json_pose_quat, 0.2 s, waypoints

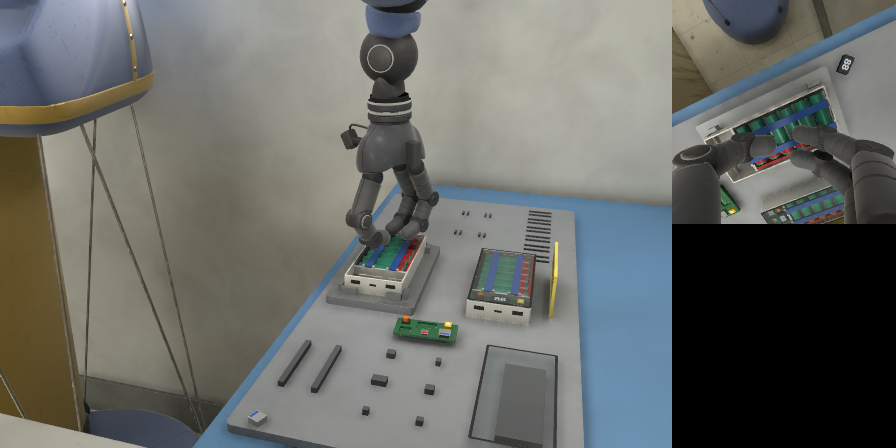R 654 -147 62, 4 1 -100, 58 82 3, 16, tips 0 -20 159, 15 19 160, -15 19 160. Base. Camera 739 -1048 433, -17 92 -36, 98 18 0
{"arm": {"position": [0.654, -0.147, 0.062], "rotation": [0.020, 0.303, 0.953, 0.009], "gripper": 0.016, "thumb": [0.000, -0.020, 0.159], "index": [0.015, 0.019, 0.160], "middle": [-0.015, 0.019, 0.160]}, "base": [0.000, 0.000, 0.000]}

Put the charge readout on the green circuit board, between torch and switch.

{"arm": {"position": [0.638, -0.086, 0.062], "rotation": [0.008, 0.361, 0.933, 0.006], "middle": [-0.015, 0.018, 0.160]}}
